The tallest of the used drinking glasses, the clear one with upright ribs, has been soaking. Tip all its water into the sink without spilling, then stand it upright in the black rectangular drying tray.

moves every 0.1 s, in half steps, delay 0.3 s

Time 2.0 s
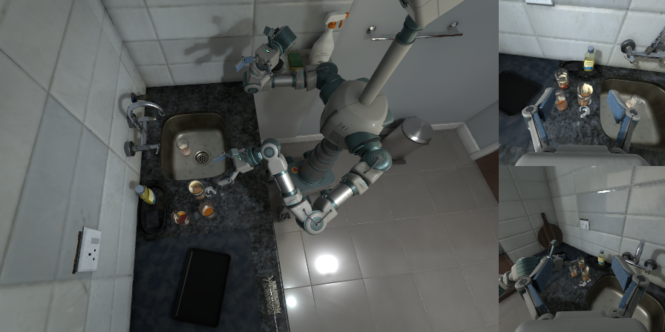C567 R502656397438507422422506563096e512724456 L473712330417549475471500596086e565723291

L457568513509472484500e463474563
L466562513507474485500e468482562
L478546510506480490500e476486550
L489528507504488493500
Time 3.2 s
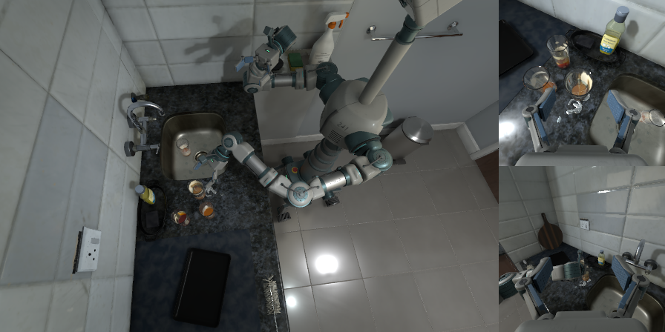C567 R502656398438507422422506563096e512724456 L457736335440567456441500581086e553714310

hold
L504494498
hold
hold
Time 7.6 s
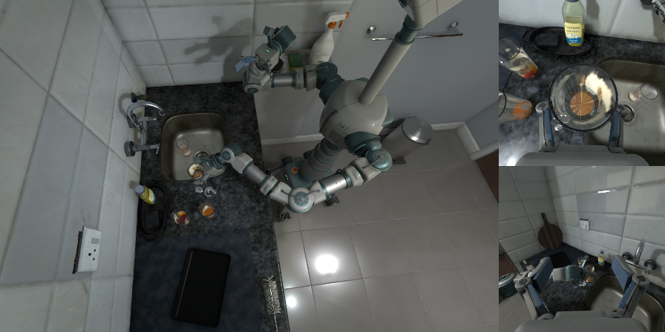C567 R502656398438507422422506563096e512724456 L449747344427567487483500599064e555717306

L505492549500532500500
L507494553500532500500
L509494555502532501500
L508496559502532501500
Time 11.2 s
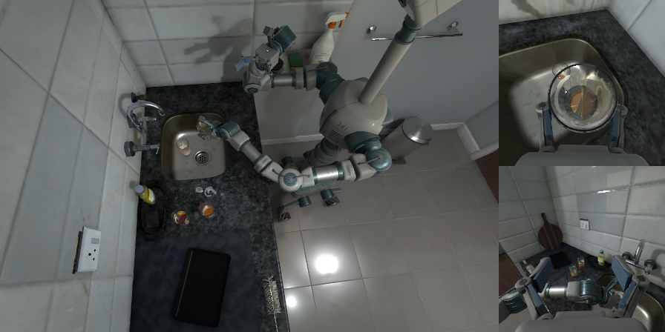C567 R502656398438507422422506563096e512724456 L453751403438565544540479589064e549723328

L502496507526478488500
L501496508526478488500
L499496507526478488500
L499498504525478489500
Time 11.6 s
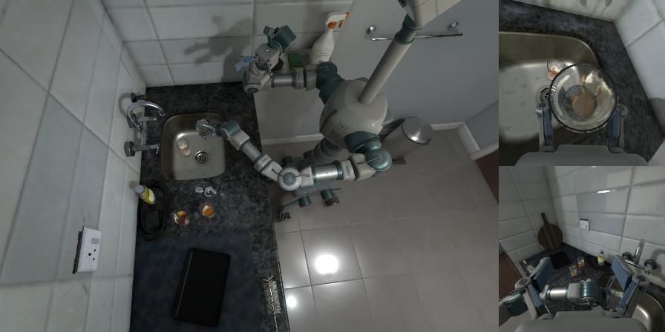C567 R502656398438507422422506563096e512724456 L452751405437563545521459589064e549725330

L499500502527478489500
L499500504527478489500
L497500503527478489500
L499498502527480489500
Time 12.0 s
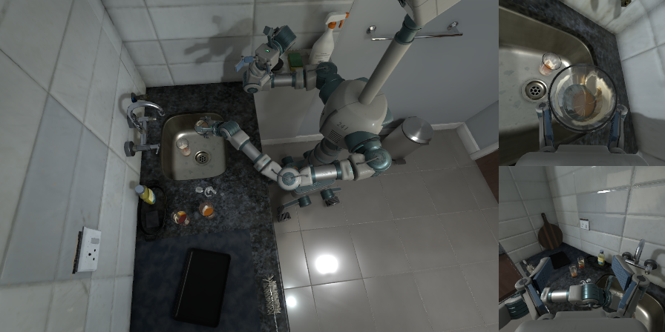C567 R502656398438507422422506563096e512724456 L451752406435560546503442581064e549728332

L500500500526482491500
L500500500525484489500
L498500499523484491500
L498498499523484491500
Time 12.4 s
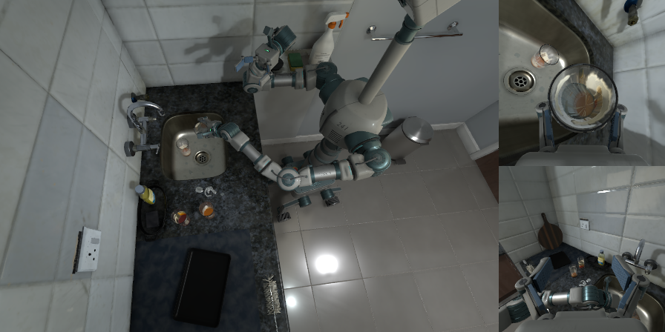C567 R502656398438507422422506563096e512724456 L450753407432556547485427566064e550732333

L500500497525484492500
L500500497526484491500
L498498496526486491500
L498498496525486492500e502508507
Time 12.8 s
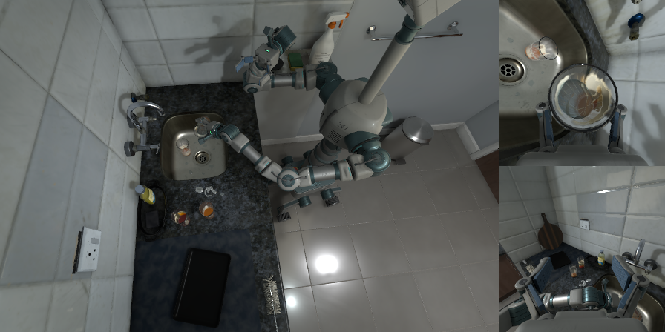C567 R502656398438507422422506563096e512724456 L448754407430552549471417547064e551737334

L500498494525486492500
L500498494526486491500
L500498494526486491500
L500496494525486492500
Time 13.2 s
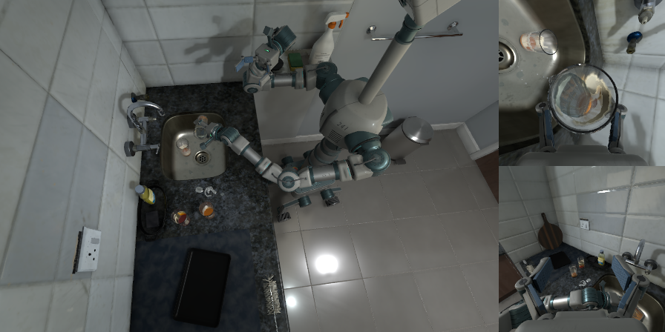C567 R502656398438507422422506563096e512724456 L447755407428548550462412530064e552740335

L501496493526488491500
L501494493526488491500
L502494491528488492500
L501494490529488491500
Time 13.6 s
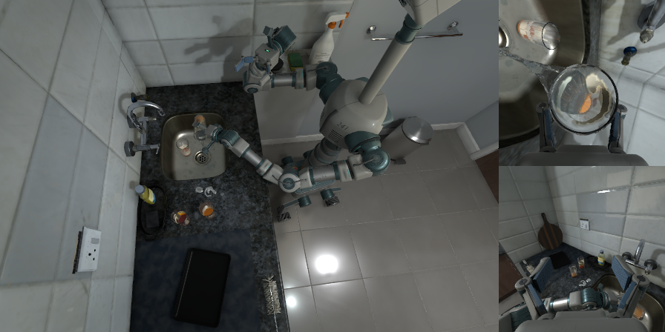C567 R502656398438507422422506563096e513724456 L446755406426543551454412508064e554744335

L501496490532488490500
L501494490532486490500
L502494488532488490500
L503494487532490490500
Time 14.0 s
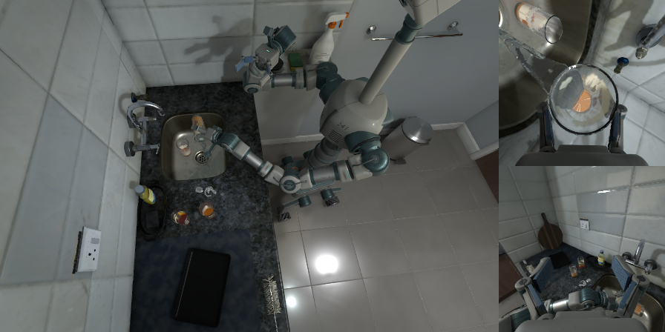C567 R502656398438507422422506563096e513724456 L445755404424538553448416486064e555748336

L502494488531490492500
L503494490528490492500
L504494493518494494500
L504496495511498496500
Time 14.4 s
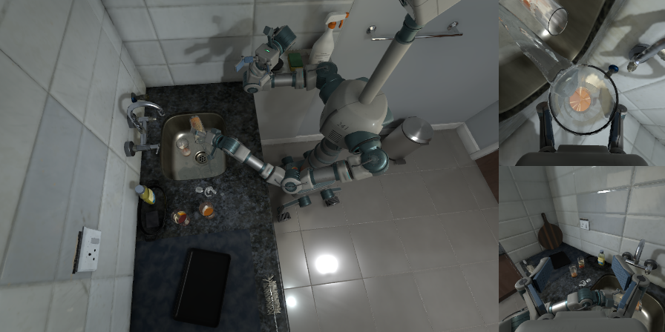C567 R502656398438507422422506563096e513724456 L445755401422530555444428459064e559754337

hold
L504494498
hold
hold
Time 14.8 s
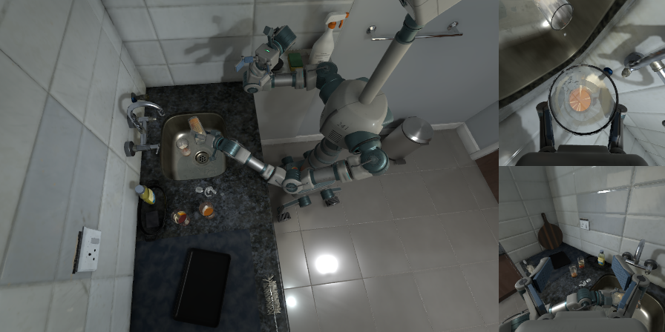C567 R502656398438507422422506563096e513724456 L445755401421527555443434451064e560756338

hold
hold
hold
L504490498496500502500
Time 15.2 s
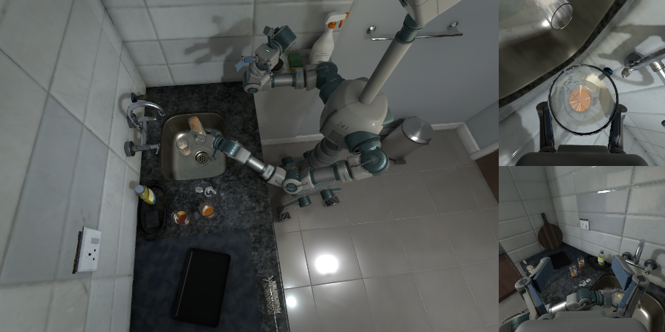C567 R502656398438507422422506563096e513724456 L445755401421527555443434451064e560755338

L504486498489502504500
L505474497479506506500
L505464494469510508500
L506456490467512508500
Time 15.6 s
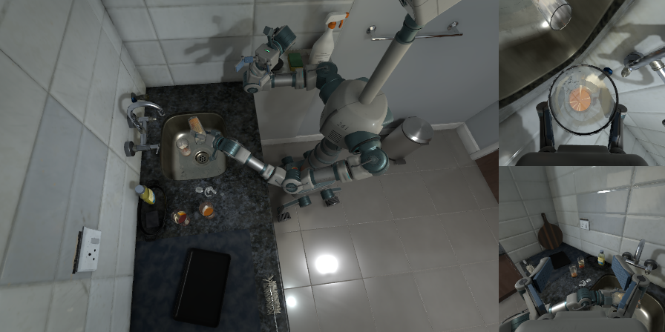C567 R502656398438507422422506563096e513724456 L445754401421529555443432454064e559755338

L509452484467512508500e478450473
L508450475465514510500
L507448470465516510500
L510448461468516510500
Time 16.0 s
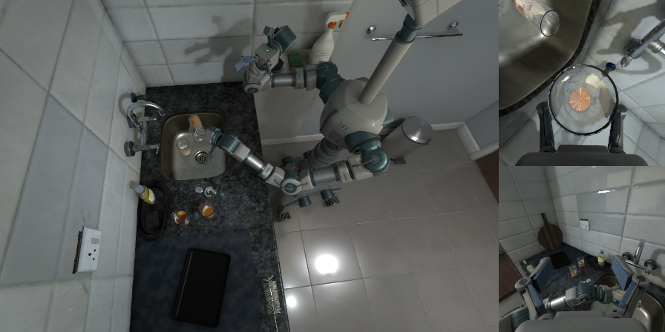C567 R502656398438507422422506563096e513724456 L445746398424537553445420477064e555746333

L512448455468516510500
L512450442468516510500
L513452435468516510500
L514452422465514510500
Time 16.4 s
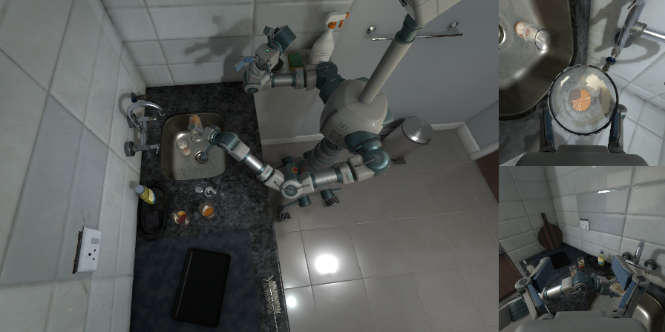C567 R502656398438507422422506563096e513724456 L446737392427544552449414501064e553739327

L517454412465510510500
L519458401467508508500
L518466395468504507500
L517470391471500507500
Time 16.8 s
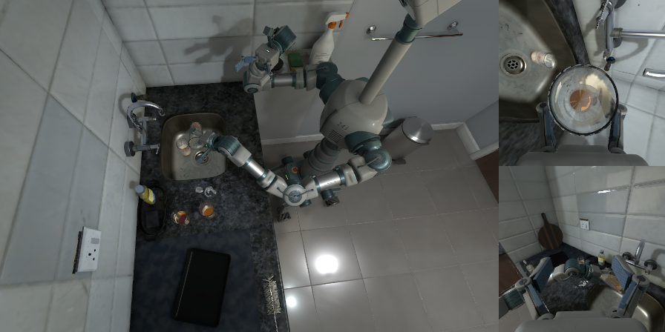C567 R502656398438507422422506563096e513724456 L448728377429552547457415529064e553730317

L516476388471498507500
L518482389471496504500
L519486388472494502500
L519488391473494501500
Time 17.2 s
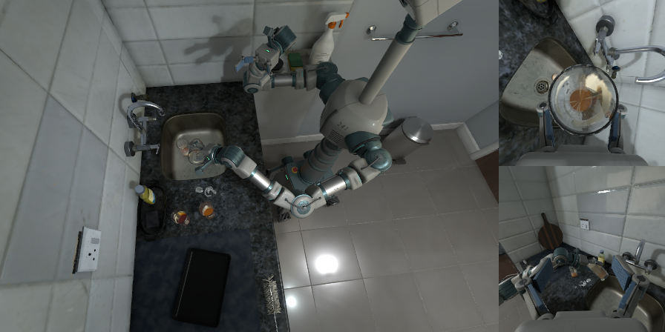C567 R502656398438507422422506563096e513724456 L452721352427559534462423551064e558722301

L518492389474494499500
L519496388476492498500
L518500389477492499500
L518504389476492498500
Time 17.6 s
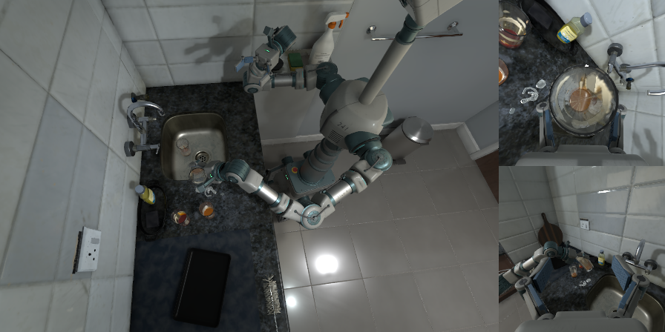C567 R502656397438507422422506563096e513724456 L455720331425563520461433563064e563719293

L519506391477492496500
L519508391475492495500
L519512391477492493500
L520516393478492492500
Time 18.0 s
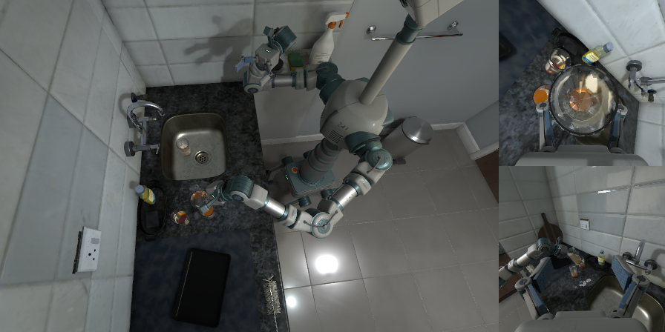C567 R502656397438507422422506563096e513724456 L459721306426567504456446572064e569716285

L518520395478492492500
L518524395477494491500
L519530398475496489500
L519532403473502488500
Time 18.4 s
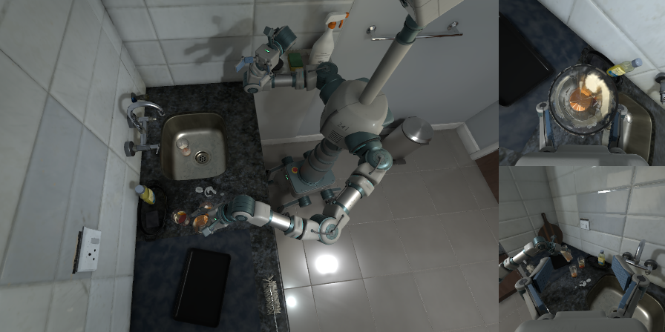C567 R502656397438507422422506563096e513724456 L463726280430571487448464578064e576715278

L517536412472506487500
L515540421473510485500
L514544428473510485500
L512552439482502490500
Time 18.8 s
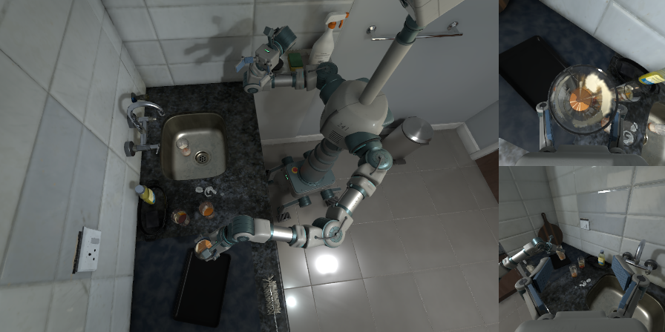C567 R502656397438507422422506563096e513724456 L466734258437573474447484583064e578715276

L510560448493494496500
L509558465497492500500
L507548482
L504532495
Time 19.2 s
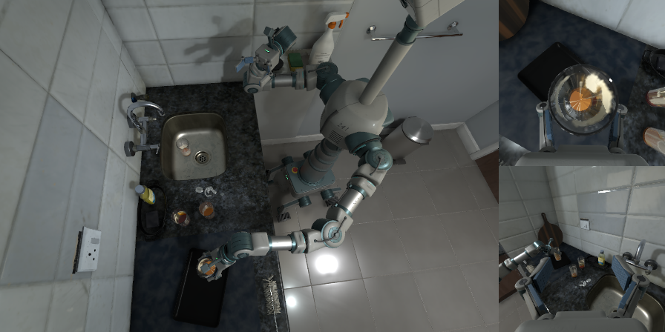C567 R503656397438507422422506563096e513724456 L468746243442574466448499586064e578717277

L503518503
L502504507
hold
L502494504
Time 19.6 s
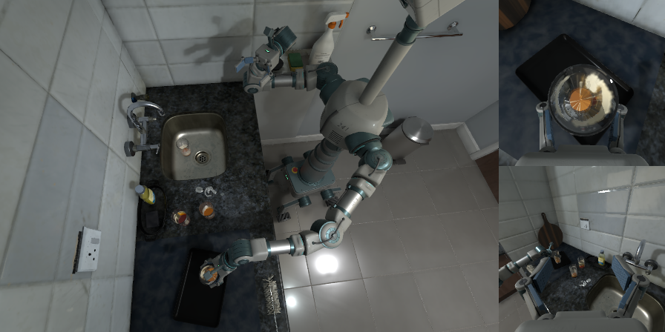C567 R502656397438507422422506563096e513724456 L469755240443574464447500585064e579721277

hold
hold
L505498504
L505504504
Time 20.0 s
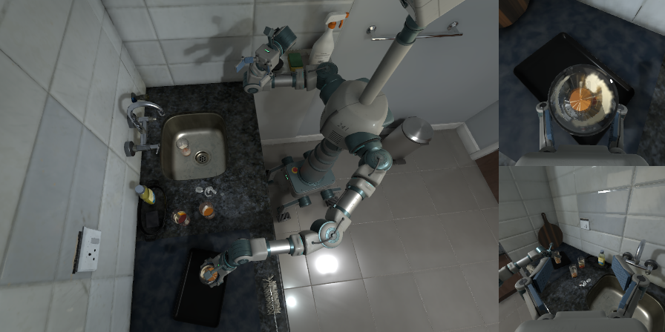C567 R502656397438507422422506563096e513724456 L469755240443574464447500585064e579721277

L503508503
L502506504
L502506504
L505494504
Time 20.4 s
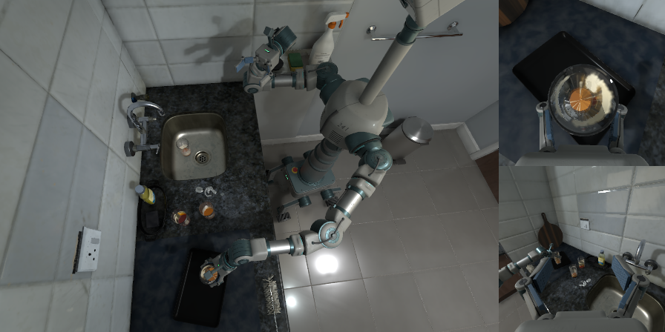C567 R502656397438507422422506563096e513724456 L469757240443574464447500585064e579722277

hold
L502494501
hold
hold
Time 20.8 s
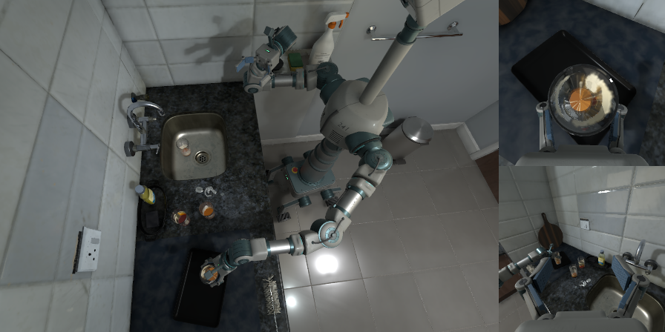C567 R503656397438507422422506563096e513724456 L469757240443574464447500585064e579722277

hold
L502494504500500500532
hold
hold
